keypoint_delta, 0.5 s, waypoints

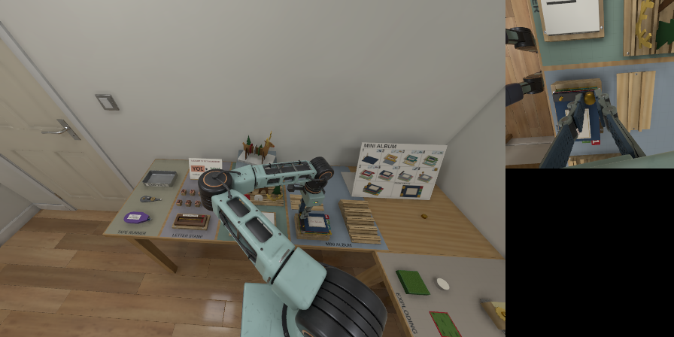R 229 688 405, 0 100 0, -13 0 99, 21. Base. Camera 781, 0 71 71, 100 0 0

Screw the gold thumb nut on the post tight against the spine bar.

R500502500467499522534500477 B500500500
